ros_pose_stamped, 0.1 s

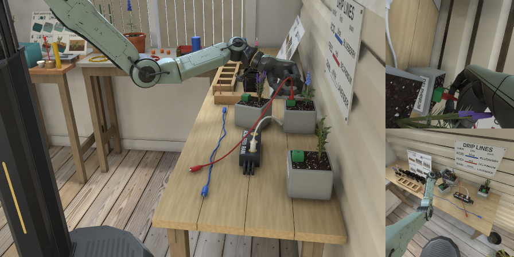R 824 -22 936, 21 -84 -50, 97 23 1, 2, tips 22 40 127, 25 68 130, 8 54 76, -14 52 67. Base. Camera 384 -1158 1385, 7 90 -43, 99 -10 -5
pose: {position: {x: 0.8238, y: -0.0221, z: 0.9364}, orientation: {x: 0.539, y: 0.680, z: -0.304, w: 0.394}}
gripper: {position: 0.0015}
thumb: {thumb_x: 0.0216, thumb_y: 0.0404, thumb_z: 0.1273}
index: {index_x: 0.0253, index_y: 0.0683, index_z: 0.1297}
middle: {middle_x: 0.0080, middle_y: 0.0537, middle_z: 0.0759}
ring: {ring_x: -0.0137, ring_y: 0.0517, ring_z: 0.0672}
base: {forward: 0.0000, left: 0.0000, turn_left: 0.000}

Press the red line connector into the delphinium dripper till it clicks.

pose: {position: {x: 0.8237, y: -0.0235, z: 0.9349}, orientation: {x: 0.537, y: 0.681, z: -0.313, w: 0.388}}
gripper: {position: 0.0000}
thumb: {thumb_x: 0.0232, thumb_y: 0.0499, thumb_z: 0.1228}
index: {index_x: 0.0264, index_y: 0.0579, index_z: 0.1238}
middle: {middle_x: 0.0080, middle_y: 0.0537, middle_z: 0.0754}
ring: {ring_x: -0.0136, ring_y: 0.0521, ring_z: 0.0667}
